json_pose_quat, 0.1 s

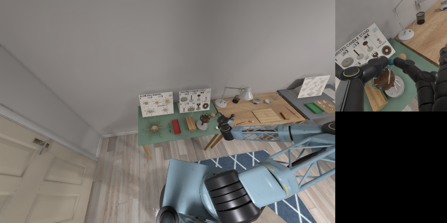R 701 -174 1159, 90 -10 -42, -29 -87 -40, 8, tips 0 -17 175, 30 105 172, 0 14 177, -30 102 174. Base. Camera 13 217 2011, 60 11 -79, 18 -98 0
{"arm": {"position": [0.701, -0.174, 1.159], "rotation": [0.092, -0.809, 0.240, -0.529], "gripper": 0.008, "thumb": [0.000, -0.017, 0.175], "index": [0.030, 0.105, 0.172], "middle": [0.000, 0.014, 0.177], "ring": [-0.030, 0.102, 0.174]}, "base": [0.000, 0.000, 0.000]}

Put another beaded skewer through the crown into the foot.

{"arm": {"position": [0.702, -0.171, 1.152], "gripper": 0.000, "thumb": [0.000, -0.006, 0.171], "middle": [0.000, -0.005, 0.169], "ring": [-0.030, 0.108, 0.170]}}
